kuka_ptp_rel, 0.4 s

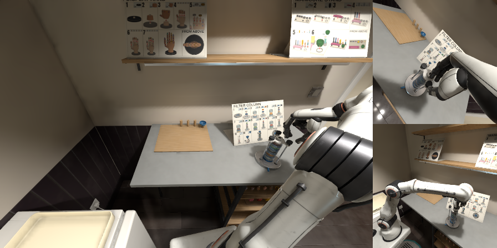R joints 67 20 72 7 98 -115, 410 -479 1136, 1 -2 -100, 97 24 0, 25, tips 21 42 177, 34 88 178, 9 88 178, -14 57 94, -30 56 85. Torso joints 469. Base. Camera 27 140 1553, 81 -14 -57, -17 -99 0

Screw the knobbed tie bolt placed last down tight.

PTP_REL {A1 -1.67, A2 14.26, A3 -20.91, A4 -19.37, A5 33.06, A6 -36.47}
GRIP(18.8)
SET_thumb({thumb_x 0.1, thumb_y -0.4, thumb_z 0.1})
SET_index({index_x 0.0, index_y -0.4, index_z 0.0})
SET_middle({middle_x 0.0, middle_y -2.1, middle_z -0.2})
SET_ring({ring_x -1.0, ring_y -0.1, ring_z 0.3})
